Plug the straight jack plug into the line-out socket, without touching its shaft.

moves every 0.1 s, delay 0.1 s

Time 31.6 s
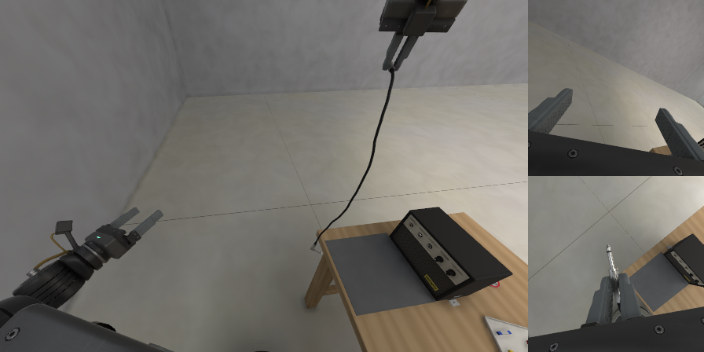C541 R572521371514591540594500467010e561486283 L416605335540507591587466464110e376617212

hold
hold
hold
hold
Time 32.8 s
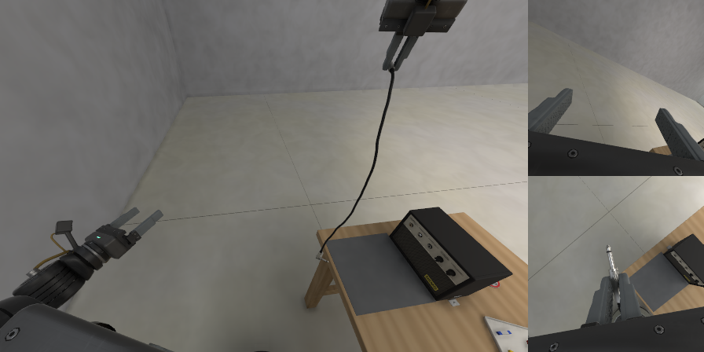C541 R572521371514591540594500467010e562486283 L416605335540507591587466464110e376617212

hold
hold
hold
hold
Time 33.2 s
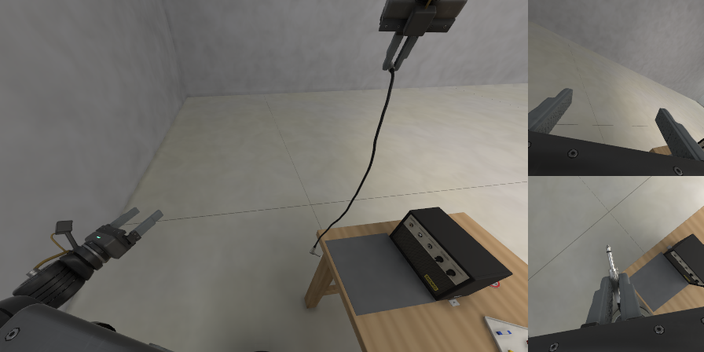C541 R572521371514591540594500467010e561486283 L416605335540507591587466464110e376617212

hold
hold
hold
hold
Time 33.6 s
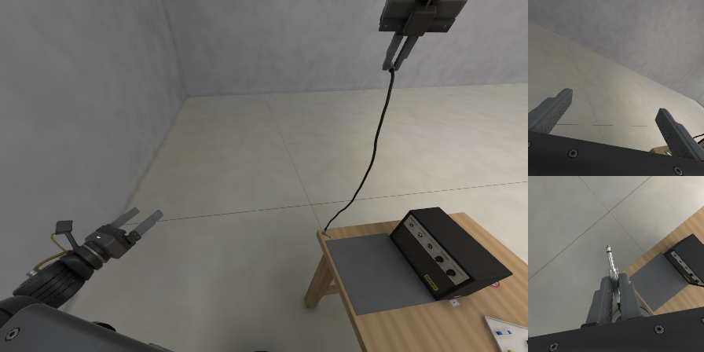C541 R572521371514591540594500467010e561486283 L416605335540507591587466464110e376617212

hold
hold
hold
hold
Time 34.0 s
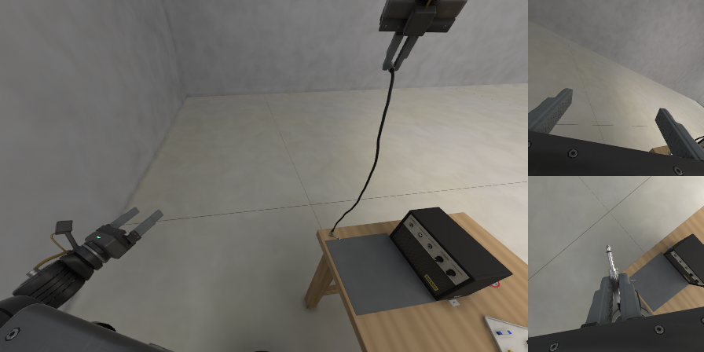C541 R572521371514591540594500467010e561486283 L416605335540507591587466464110e376617212

hold
hold
hold
hold
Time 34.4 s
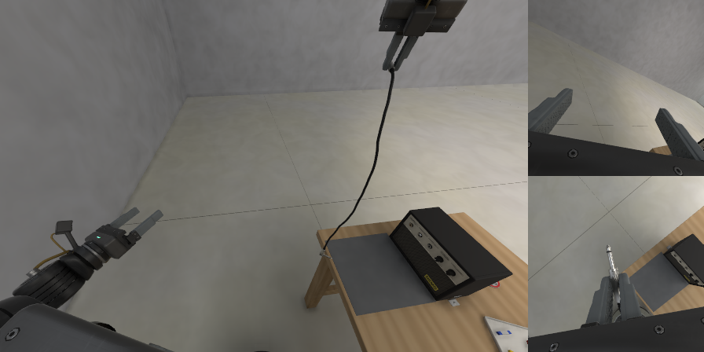C541 R572521371514591540594500467010e562486283 L416605335540507591587466464110e376617212

hold
hold
hold
hold
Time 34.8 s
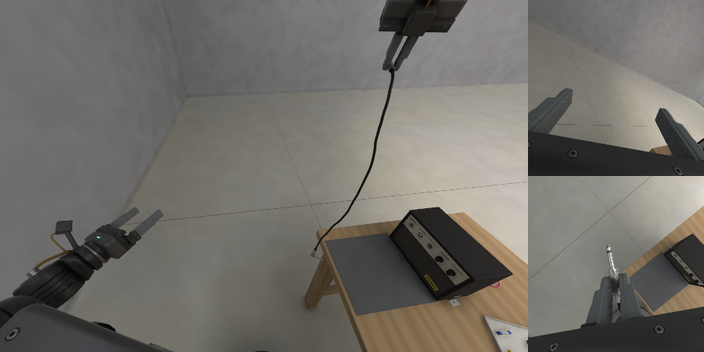C541 R572521371514591540594500467010e561486283 L416605335540507591587466464110e376617212

hold
hold
hold
hold
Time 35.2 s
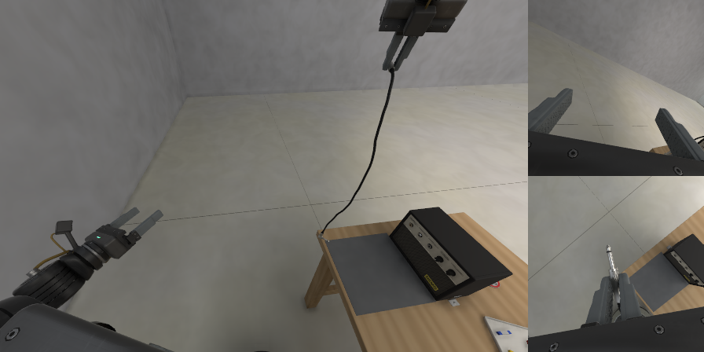C541 R572521371514591540594500467010e561486283 L416605335540507591587466464110e376617212

hold
hold
hold
hold
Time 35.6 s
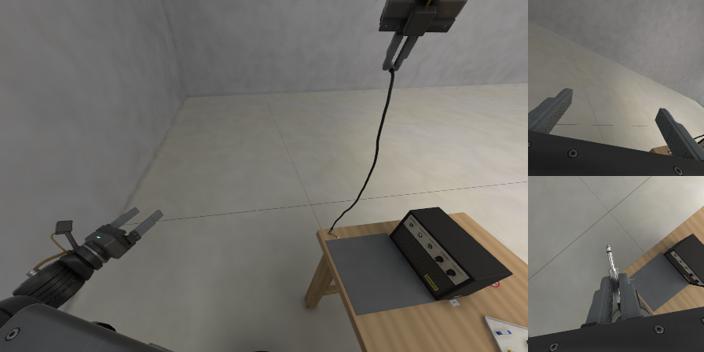C541 R572521371514591540594500467010e561486283 L416605335540507591587466464110e376617212

hold
hold
hold
hold
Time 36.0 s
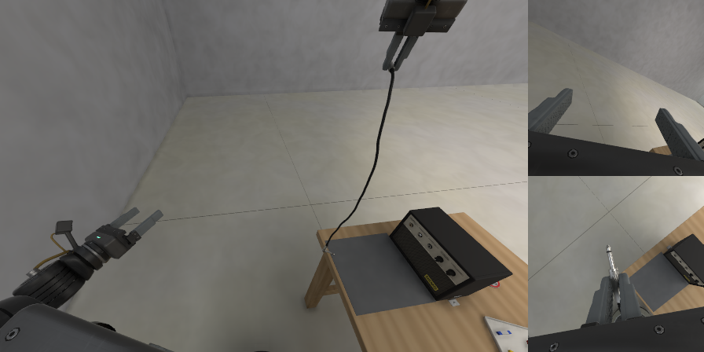C541 R572521371514591540594500467010e561486283 L416605335540507591587466464110e376617212

hold
hold
hold
hold
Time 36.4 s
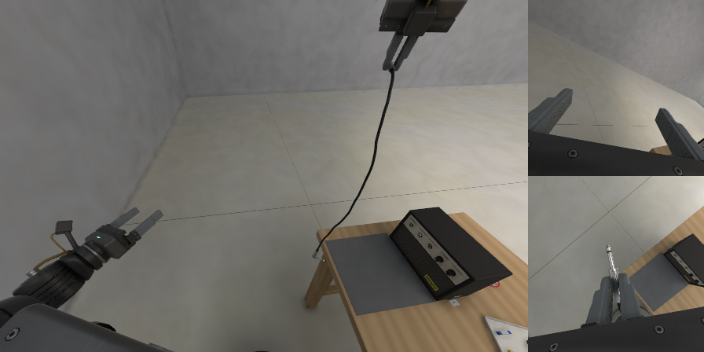C541 R572521371514591540594500467010e561486283 L416605335540507591587466464110e376617212

hold
hold
hold
hold
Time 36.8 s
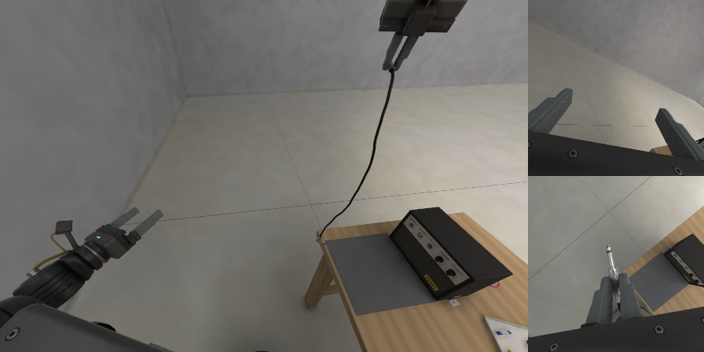C541 R572521371514591540594500467010e561486283 L416605335540507591587466464110e376617212

hold
hold
hold
hold
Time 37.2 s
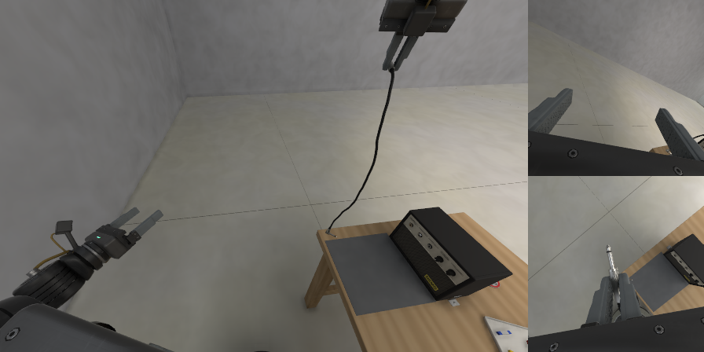C541 R572521371514591540594500467010e561486283 L416605335540507591587466464110e376617212

hold
hold
hold
hold
